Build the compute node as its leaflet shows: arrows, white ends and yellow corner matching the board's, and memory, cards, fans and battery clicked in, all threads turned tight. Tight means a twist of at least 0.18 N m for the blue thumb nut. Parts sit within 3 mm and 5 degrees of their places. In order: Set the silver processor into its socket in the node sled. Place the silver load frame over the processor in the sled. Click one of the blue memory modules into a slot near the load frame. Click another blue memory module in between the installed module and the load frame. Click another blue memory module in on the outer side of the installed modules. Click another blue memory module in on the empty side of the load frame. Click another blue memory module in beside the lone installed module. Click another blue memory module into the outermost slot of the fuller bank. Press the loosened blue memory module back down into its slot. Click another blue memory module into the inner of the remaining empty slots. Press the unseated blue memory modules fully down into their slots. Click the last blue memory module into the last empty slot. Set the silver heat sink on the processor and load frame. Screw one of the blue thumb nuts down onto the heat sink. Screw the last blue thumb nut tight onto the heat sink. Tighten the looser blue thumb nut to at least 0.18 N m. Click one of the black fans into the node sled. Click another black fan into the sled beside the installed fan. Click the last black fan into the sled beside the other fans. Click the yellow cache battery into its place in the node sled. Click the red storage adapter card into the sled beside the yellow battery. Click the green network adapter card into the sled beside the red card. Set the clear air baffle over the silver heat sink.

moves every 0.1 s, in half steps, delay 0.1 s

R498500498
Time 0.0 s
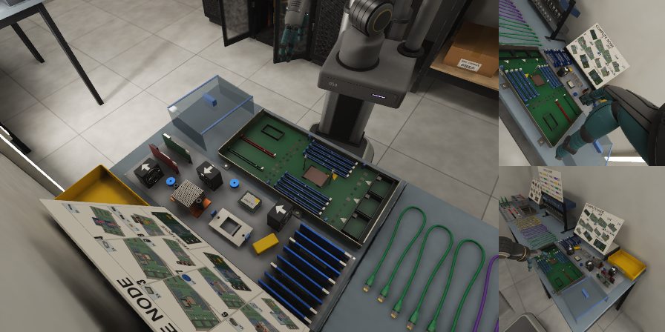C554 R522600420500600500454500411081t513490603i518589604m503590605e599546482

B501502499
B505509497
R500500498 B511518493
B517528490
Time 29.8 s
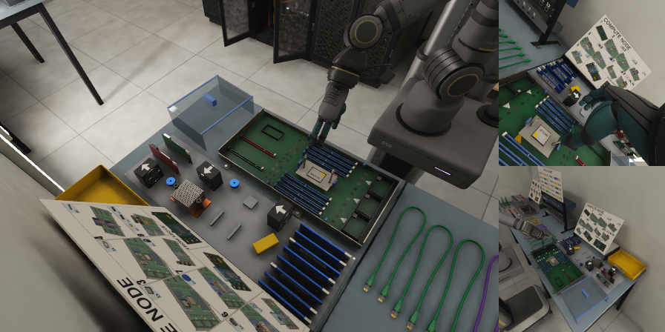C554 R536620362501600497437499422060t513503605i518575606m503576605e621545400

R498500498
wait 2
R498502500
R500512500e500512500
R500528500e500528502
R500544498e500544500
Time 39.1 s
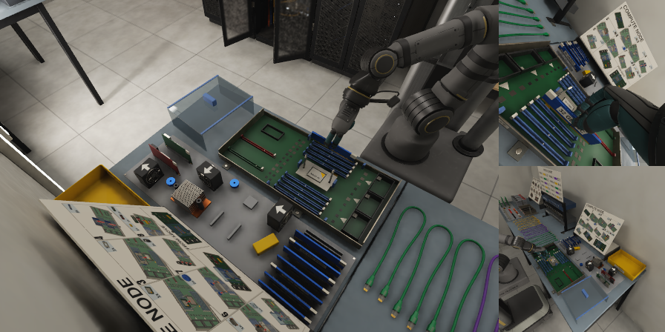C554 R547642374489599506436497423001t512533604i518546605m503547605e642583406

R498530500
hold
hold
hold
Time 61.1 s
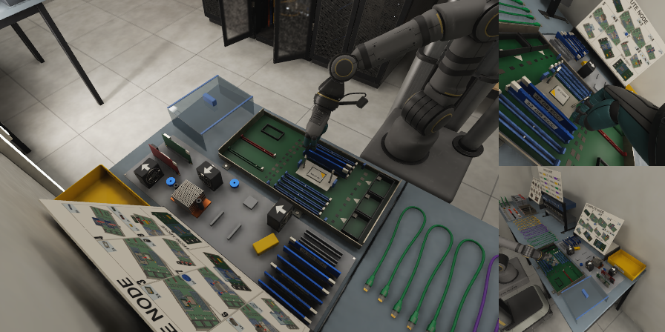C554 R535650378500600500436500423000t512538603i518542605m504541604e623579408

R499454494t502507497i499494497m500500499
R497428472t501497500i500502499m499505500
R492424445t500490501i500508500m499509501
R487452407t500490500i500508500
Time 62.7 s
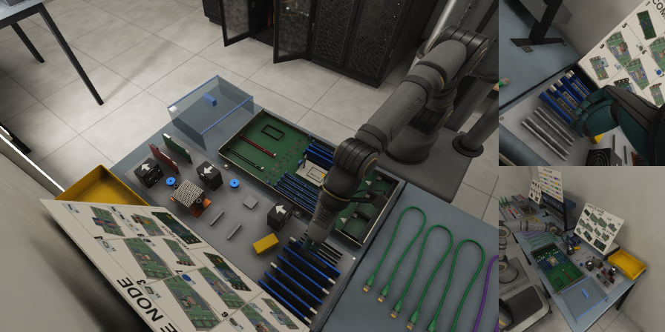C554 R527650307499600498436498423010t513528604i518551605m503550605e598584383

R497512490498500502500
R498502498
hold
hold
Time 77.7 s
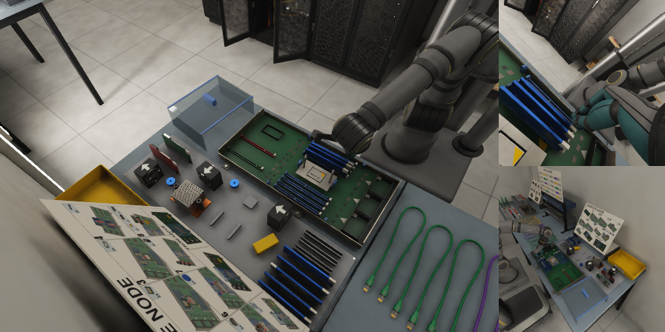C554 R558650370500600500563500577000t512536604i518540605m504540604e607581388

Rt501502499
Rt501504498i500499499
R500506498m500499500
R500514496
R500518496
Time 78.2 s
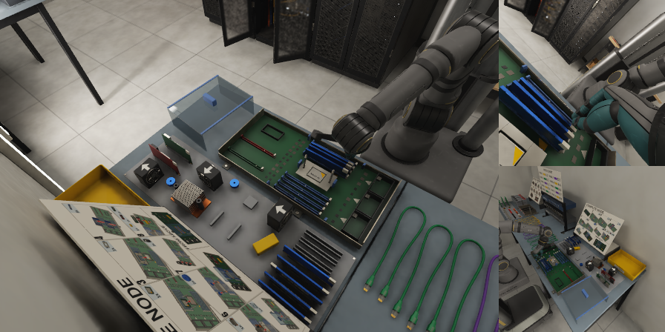C554 R558650370500600500563500577000t512534604i518541605m504541604e606581388

R500516498500502500500
R500512500t500504499
R500508500
R500508500i501501500
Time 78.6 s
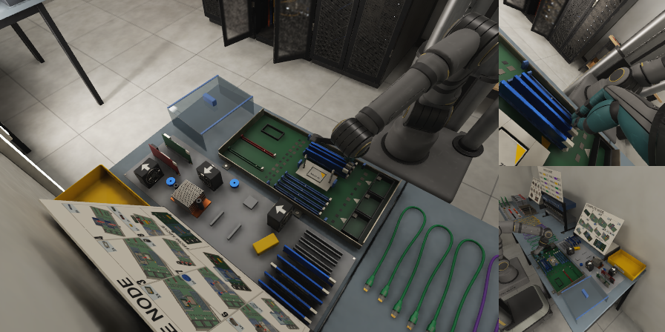C554 R558653369500600500564500577000t512533604i518540605m504540604e606581387

R500512500
R500516500t501506499i500500499
R500520500t501511496i499496498m500500501
R498520500t502516494i499493497m500499501
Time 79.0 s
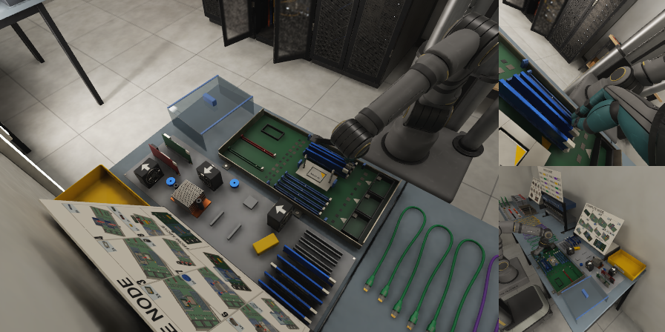C554 R558654370500600500564500577000t512533604i518540605m504538602e606581387

Rt502517494i499491496m500498501
R498510500
R498498500
R500486500
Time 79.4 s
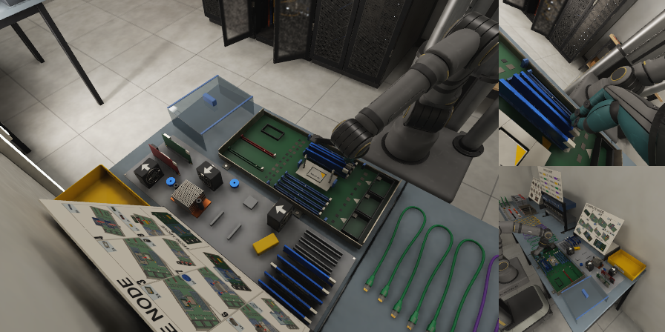C554 R558654370499600499564501577000t512533605i520535603m504536602e606581387

R500474500t503517494
R500474500t502508498i498502501m500502500
Rt501505499i497503501m500502500
R498494500
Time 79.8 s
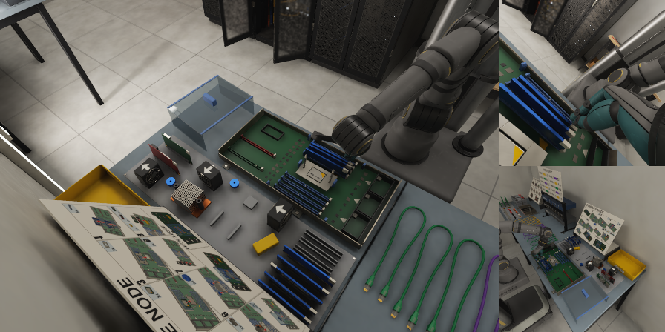C554 R558650370500600500564501577000t512535604i520537604m504539605e607581388

Ri498498499
Rt502509496i499495498m500499499
Rt502509496i500496498
Rt502510496i500495498m500498499
Rt502508497i500497499m500499500
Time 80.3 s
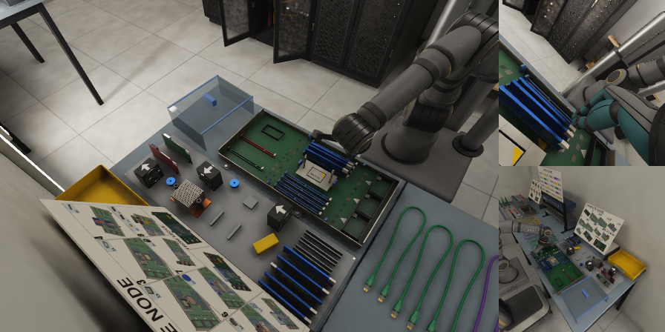C554 R558650370500600500564500577000t511535604i517539604m504540604e607581388

Rt502506498i500499499m500500501
Rt501501499i501504501m500504501
Rt501495500i501510502m500508501
Rt501492500i502512501m500510500
Rm500507500
Rt500496500i500505499
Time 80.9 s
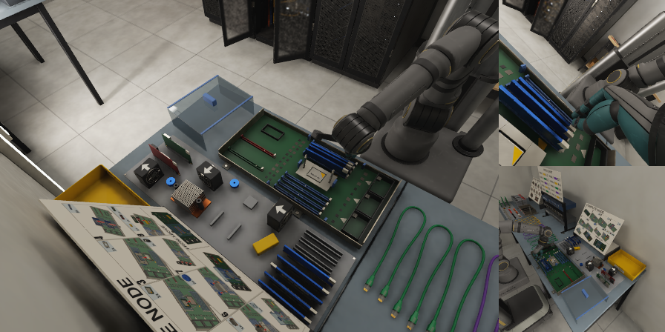C554 R558650370500600500564500577003t512531604i519546607m503547605e607581388

Rt500499500
Ri499500500
Ri499500500
Rt501501500
R494500503504500498500
R485502510507500495500
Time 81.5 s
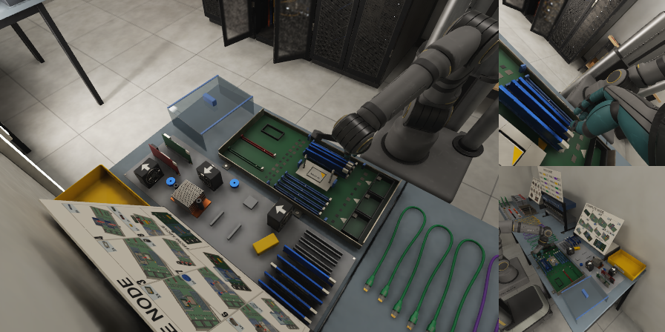C554 R558650370500600500564500577010t512528604i518551606m503551605e607581388

R476502517511500491500
R470504522513498488500
R468504524513498488500
R468504522513498488500
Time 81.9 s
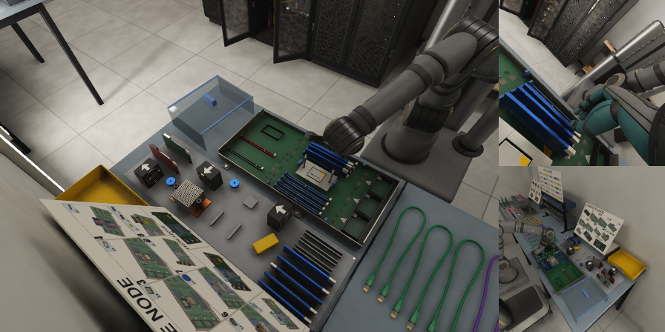C554 R555650372504600506564493577010t513528604i518551606m503551605e603582384

R470504522513500490500
R476506517511500493500
R483510514509500495500
R491512507
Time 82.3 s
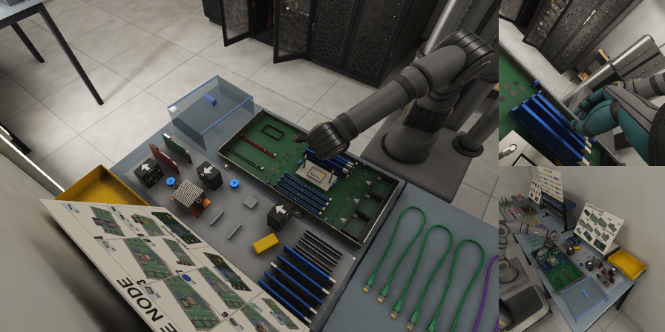C554 R550651376511599513563483576010t513528604i518551606m503551605e599585379

R496514504
R500510502
R502506504
R505504507t500500501
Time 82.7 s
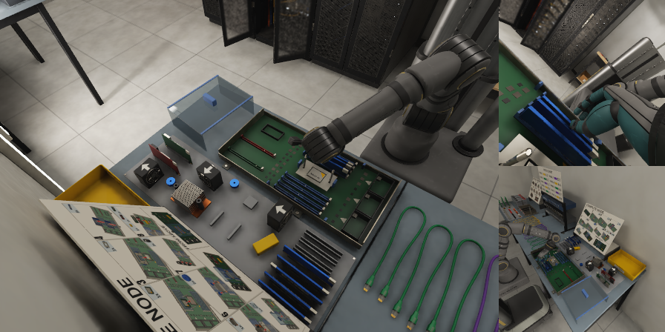C554 R549653378512598515562481576009t513528604i518551606m503551605e597587377

R507502509
R505498507
R502492504
R500480502
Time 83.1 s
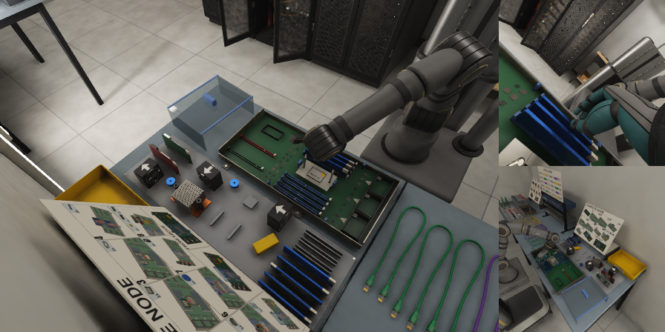C554 R550652379511598515562481576009t513529604i518551606m503551605e598586378

R500476500
R500482500
hold
hold
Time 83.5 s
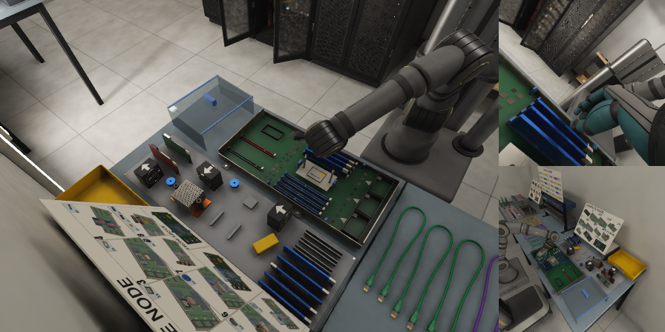C554 R550649379512598515562481576009t513528605i518551606m503551605e599585379

hold
R500476498
R497454494500494500500
R491442475498470500500
R484450451496444500500
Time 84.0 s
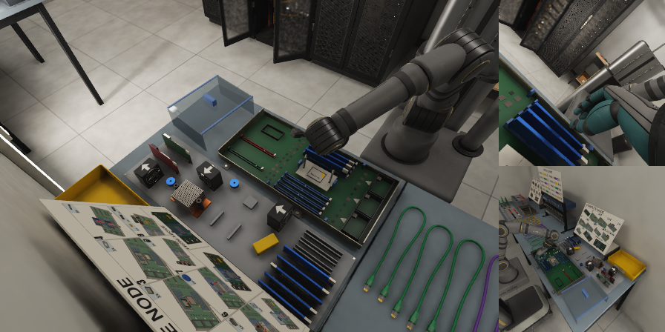C554 R550646379512598515562481576009t513528605i518551606m503551605e599585380

R478468430496422500500
R475486420496412500500
R473500419496406500500
R473504419494406501500
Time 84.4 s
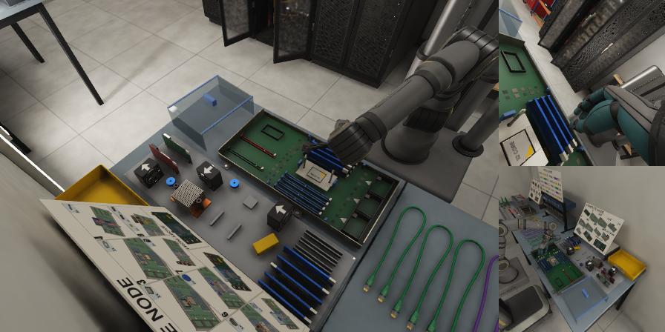C554 R546639368505598517526483595009t513528605i518551606m503551605e603584379

R473504419494406501500
R473504419494406499500
R473504419494406499500
R473504419494406499500
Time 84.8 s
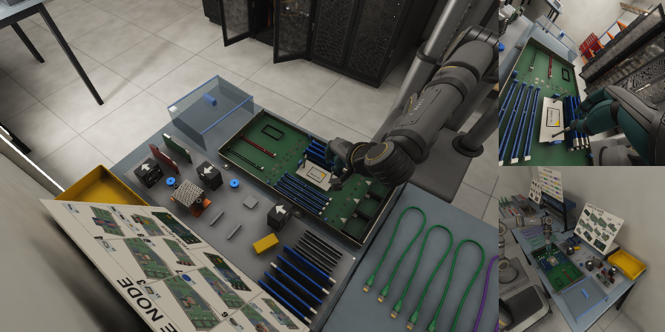C554 R541640353496599514469486594009t513528605i518551606m503551605e606583380

R473502419494406499500
R471502419496404496500
R469502421496404496500
R469504421496406496500
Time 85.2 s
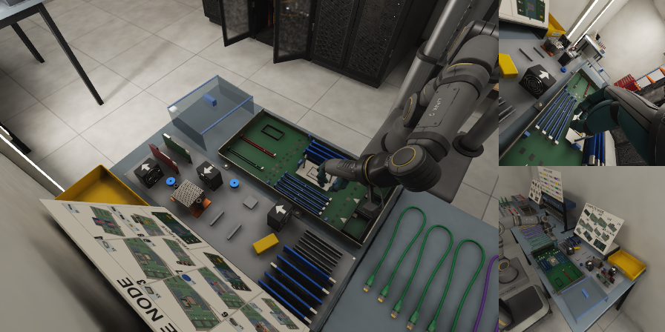C554 R536640338492599507422489561009t513528605i518551606m503551605e609582383

R469504421498406496500
R469504419497406494500
R469504419497406494500
R469504419497406494500
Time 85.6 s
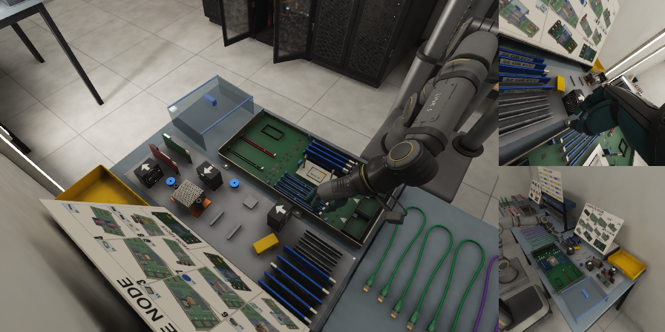C554 R531641324492600502401492507009t513528605i518551606m503551605e608581385

R467504419498406496500
R467504419500406496500
R467522425500412496500
R470540435500424496500
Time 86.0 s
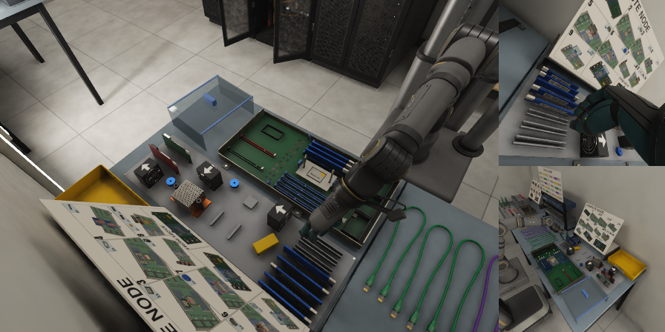C554 R526642309496600499413496451009t513528605i518551606m503551605e602583381

R479556458498450496500
R490556481
R496540496
R498520502
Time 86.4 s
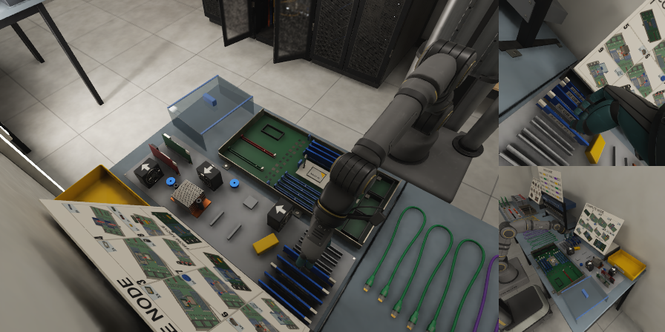C554 R523650300498600498435497424009t513528605i518551606m503551605e592588378

hold
hold
R500500500500500500500
hold
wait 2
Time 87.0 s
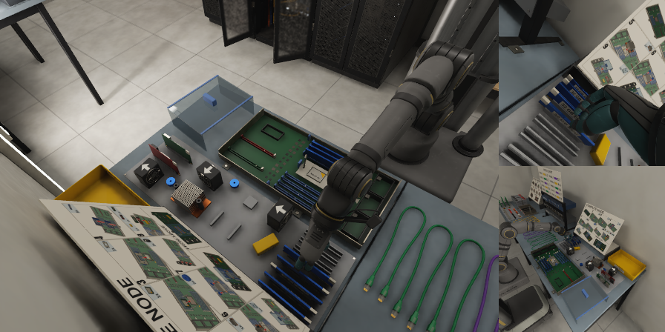C554 R523652300498600497435497424009t513528605i518551606m503551605e591589377

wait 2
R500508504500498500500
R501518506
R500522504
R498520500
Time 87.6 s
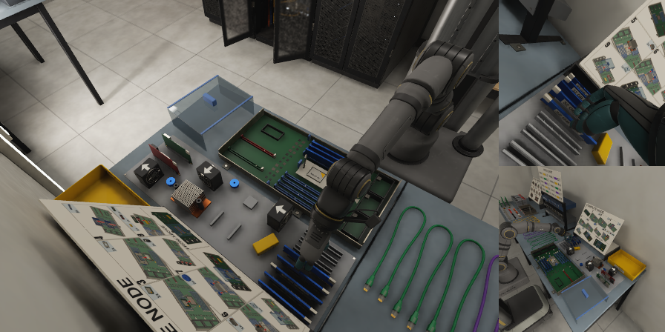C554 R523654300498600497436497423009t513528605i518551606m503551605e591589378

R498518498
R498516498
R498510498
hold
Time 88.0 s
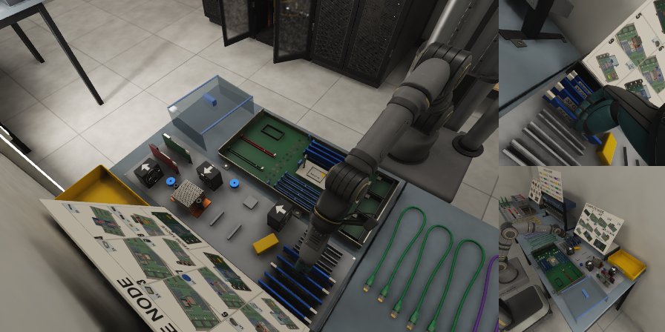C554 R522657300498600497436496423009t513528605i518551606m503550605e591589377

hold
R500508500m500502501
hold
Rt500504500i500496500m500499501
Rt500506500i500494500m500497501
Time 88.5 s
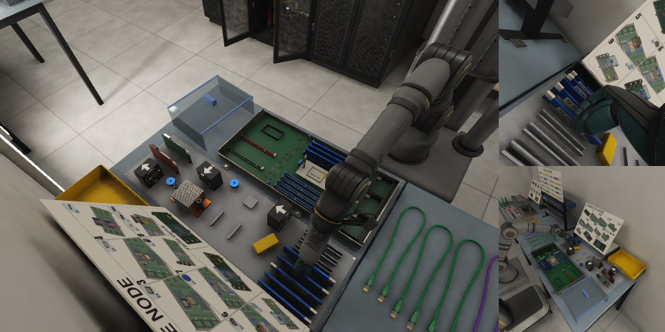C554 R522657300497600497436496423009t513528605i518551606m504549604e591589377

Rt500507500i500494500m500496501
Rt500506499i500494499m500496500
Ri499497499m500500499
Rt501509497i499495498m500499499
